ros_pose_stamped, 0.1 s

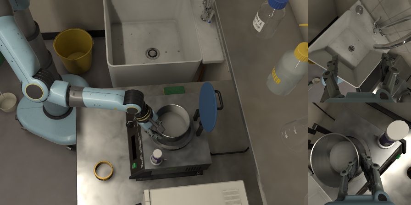R 540 -556 155, 43 -19 -88, -74 -63 -22, 3. L 601 241 276, 41 0 -91, 64 -71 29, 104. Camera 390 -1029 1378, 11 44 -89, 99 -11 6
right_pose: {position: {x: 0.5402, y: -0.5565, z: 0.1546}, orientation: {x: -0.870, y: 0.429, z: -0.242, w: 0.009}}
right_gripper: {position: 0.0034}
left_pose: {position: {x: 0.6015, y: 0.2407, z: 0.2763}, orientation: {x: 0.906, y: 0.369, z: 0.193, w: 0.079}}
left_gripper: {position: 0.1040}

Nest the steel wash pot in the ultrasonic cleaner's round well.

right_pose: {position: {x: 0.5406, y: -0.5567, z: 0.1460}, orientation: {x: -0.870, y: 0.429, z: -0.244, w: 0.011}}
right_gripper: {position: 0.0000}
left_pose: {position: {x: 0.6014, y: 0.2410, z: 0.2762}, orientation: {x: 0.906, y: 0.369, z: 0.194, w: 0.079}}
